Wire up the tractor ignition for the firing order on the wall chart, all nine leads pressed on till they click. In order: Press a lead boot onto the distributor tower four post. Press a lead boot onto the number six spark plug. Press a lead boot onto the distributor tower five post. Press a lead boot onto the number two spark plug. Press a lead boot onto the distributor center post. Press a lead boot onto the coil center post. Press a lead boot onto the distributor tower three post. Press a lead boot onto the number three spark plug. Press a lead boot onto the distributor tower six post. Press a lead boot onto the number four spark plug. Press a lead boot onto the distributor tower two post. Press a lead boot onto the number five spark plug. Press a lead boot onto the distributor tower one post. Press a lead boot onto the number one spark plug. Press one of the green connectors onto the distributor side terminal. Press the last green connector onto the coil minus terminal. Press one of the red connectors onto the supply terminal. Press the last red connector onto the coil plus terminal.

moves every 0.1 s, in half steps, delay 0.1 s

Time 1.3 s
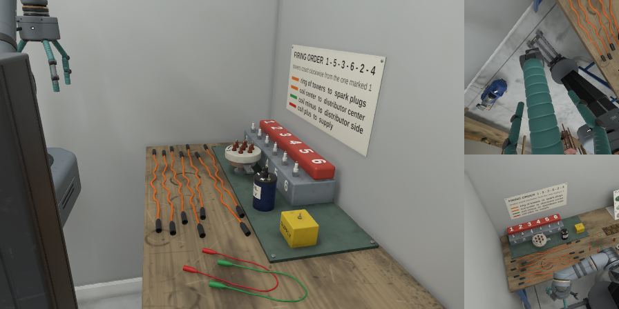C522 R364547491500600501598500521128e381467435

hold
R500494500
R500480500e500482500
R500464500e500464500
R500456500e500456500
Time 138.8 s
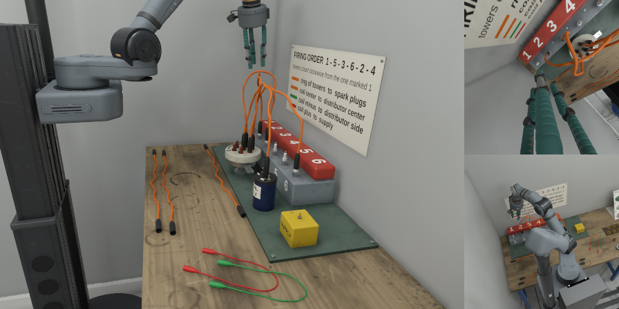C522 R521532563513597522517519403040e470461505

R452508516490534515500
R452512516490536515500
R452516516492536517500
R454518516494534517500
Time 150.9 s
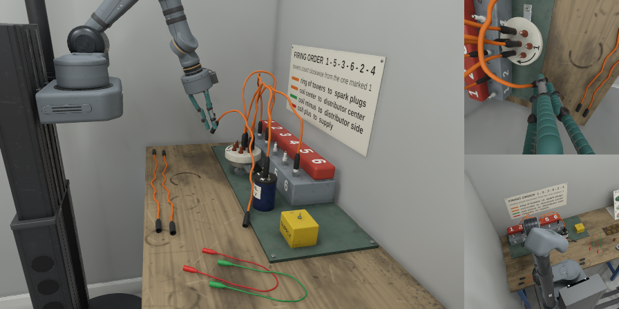C522 R484585533533594510466522409020e434463521

R524490465505470477500e481512444
R526492465505470479500e510506448
R532492466507468479500e532504446
R532492466508468481500e545504444
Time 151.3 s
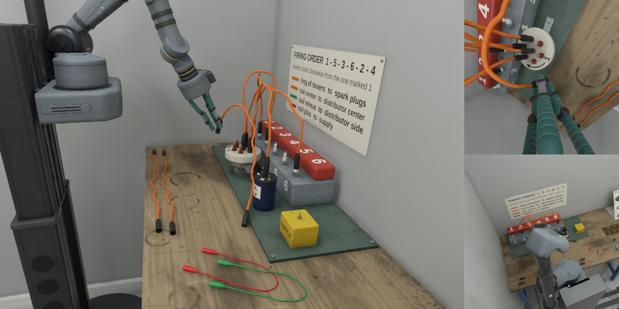C522 R489583526545587522492529405020e429467509

R534492464508468483500e555506441
R538494463510466483500e562514432
R548498468510466485500
R555502473510466485500
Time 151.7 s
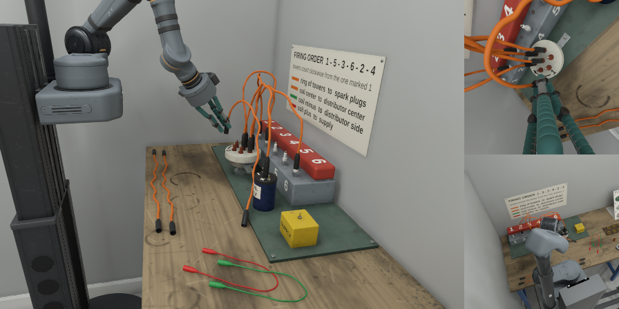C522 R496581518549578539520533408020e440469497

R556512479508468485500
R551522486508474487500
R532528494505484493500
R510528499
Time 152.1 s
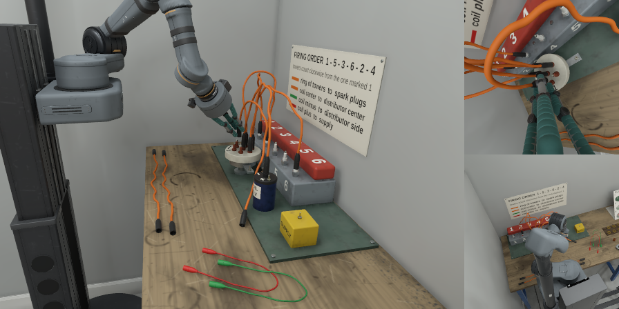C522 R507583514545572553542536417020e454478485

R500516500
hold
hold
hold
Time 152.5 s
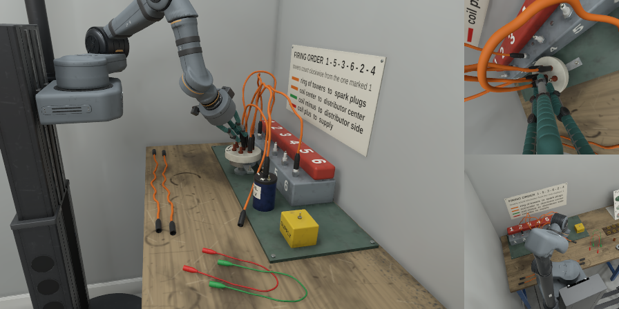C522 R509588514544570557547536419020e457482483

R500510498
R498518496
R500522496
R500522496
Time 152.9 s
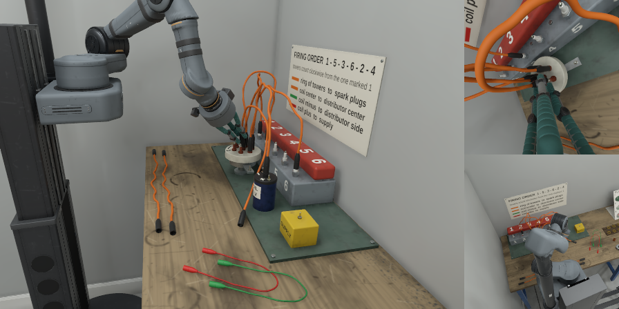C522 R509589513544570557546536419020e457483482

R502516500
R504508501
R502504502
R500504500
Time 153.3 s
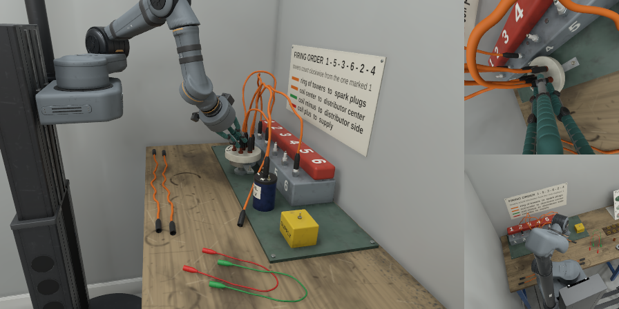C522 R509593513544570556546536419020e459486482

R500506500
R500508500
hold
R500506500
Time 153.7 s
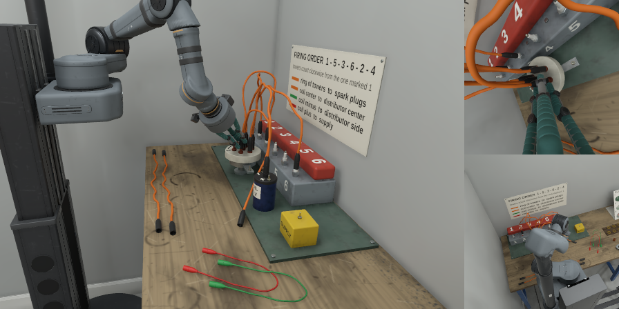C522 R509594513544570557547536419020e459487481

hold
R500504500498502500500
hold
hold
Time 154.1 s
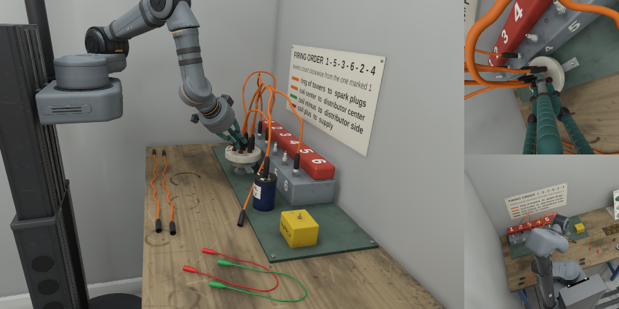C522 R509594513545569556546536419020e459487481

R502512502
R502520502
R504524503
R505526505498500502500
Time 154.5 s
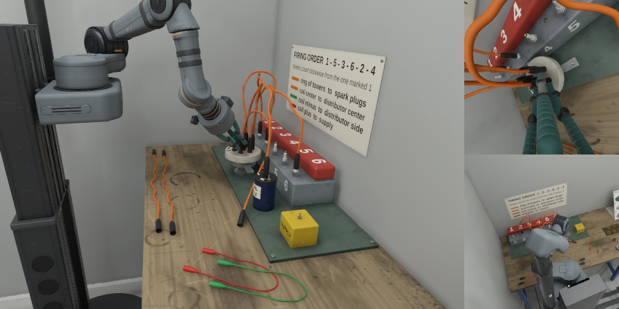C522 R509595513545569557547536419020e459488481

R503532506e501522508
R503536508
R505534505
R507526505
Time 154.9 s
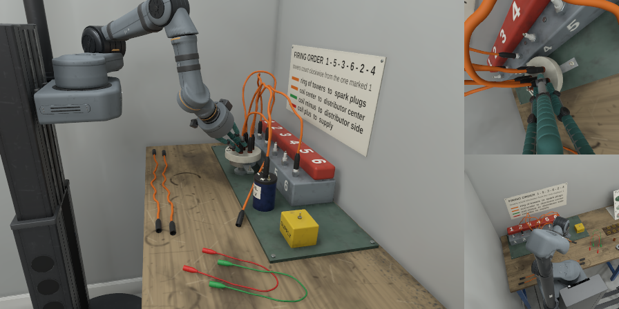C522 R509597513547567557547536420020e459491480

R507526507
R507526509
R505522507
R503516506
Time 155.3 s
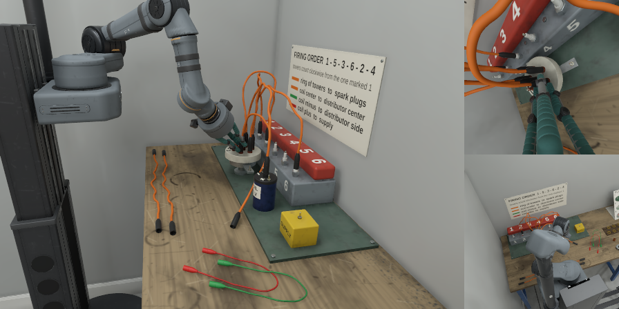C522 R509597513546568558548536420020e459492480

R500510504
R500506502
R500504502
hold
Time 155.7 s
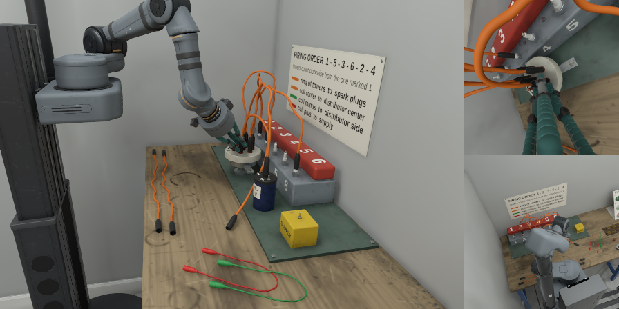C522 R509597513545569556547536419020e459490481

hold
hold
R500504502500500502510
R500504502500500502509
hold
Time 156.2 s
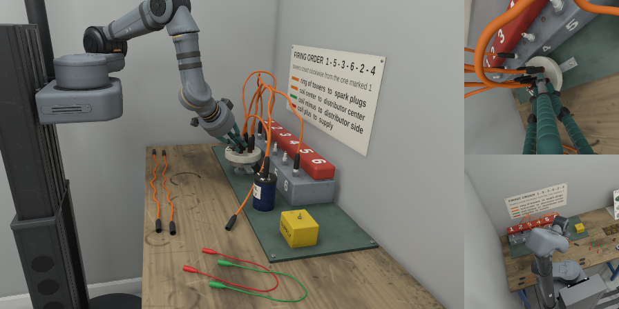C522 R509597513545569556546536419023e459490481

hold
R495494495
R486478482
R473468461496500499500
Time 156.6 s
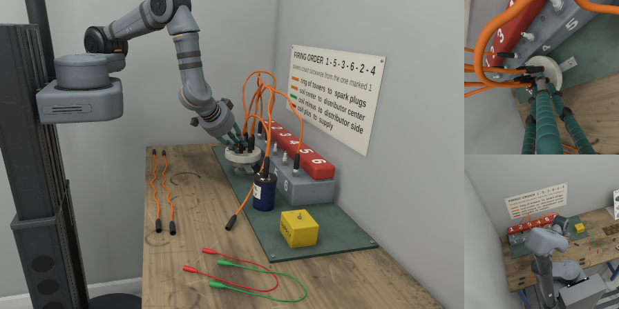C522 R508596512544570556546536419029e459490481

R460470438488500497500
R450478422482502500500e468452466
R447484414476504503500e477446464
R449490412472502505514e471446477
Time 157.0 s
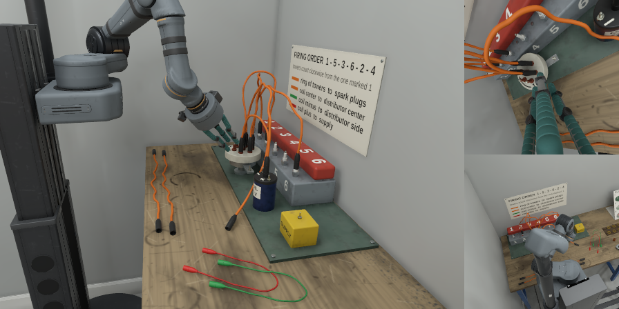C522 R499590498546575548545527415029e452481475

R451492415467502510500e468448500
R454492421465502514500e475450513
R463490428466500516500e483456522
R476492434466500518500
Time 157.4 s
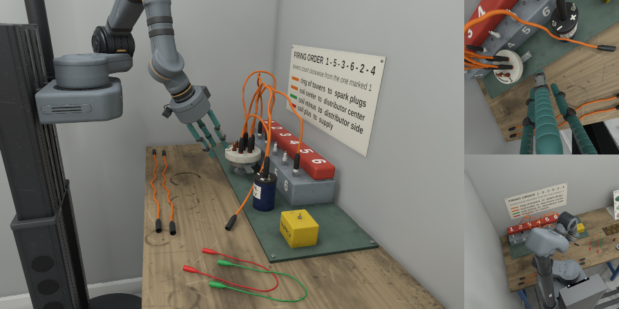C522 R489588480542586528542509410043e445470474

R486490439466498518500
R491488441466498518500
R497486442466498516500
R503484445464496517500
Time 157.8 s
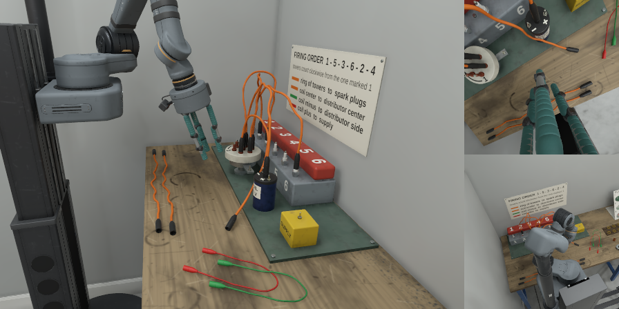C522 R486585467530595506543492410043e445462479

R510482446464494517500
R518484451469496514500
R521486459477498511500
R520488465481496510500
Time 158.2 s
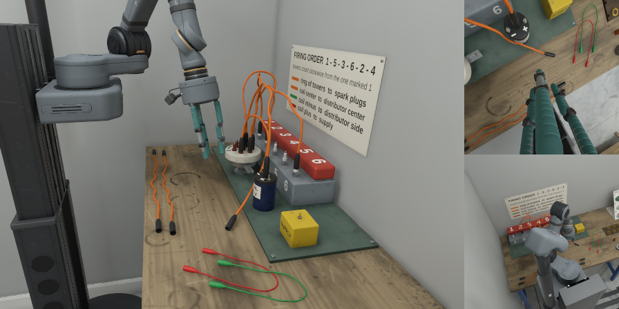C522 R489581457520597484547476415043e454456482

R518488468483496510500
R524492463483496512500e546496480
R531498460486498514500e548508480
R535504459486498516500e552516481
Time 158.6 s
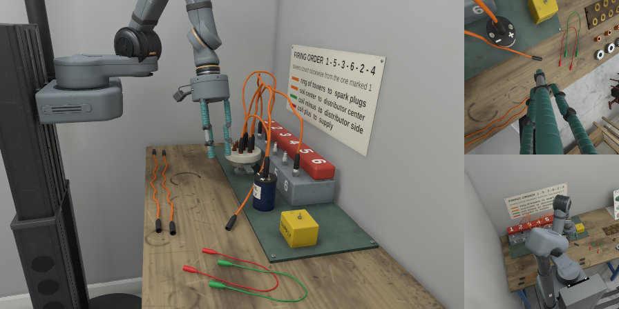C522 R493579450514595473551470419043e464454478

R540522465488496520500e567536484
R543556477491498523500e595562484
R543580491493498527500
R538590499497498527500
